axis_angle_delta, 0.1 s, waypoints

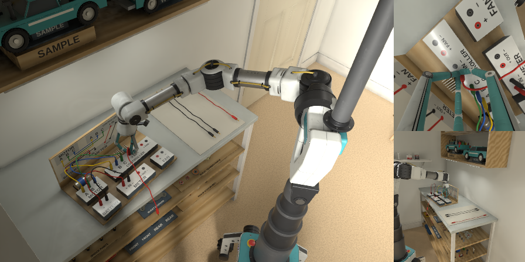R 709 -139 853, 0 0 -100, 11 99 0, 0, tips 0 -2 196, 7 1 197, -7 0 197. Base. Camera 284 821 2107, 9 -67 -73, -98 -19 4

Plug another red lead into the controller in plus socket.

position: -0.1 0.2 -0.2; gripper: 0.2; thumb: 0.0 -0.8 0.4; index: 0.0 0.3 0.3; middle: 0.1 0.4 0.3
base: 0.0 0.0 0.0
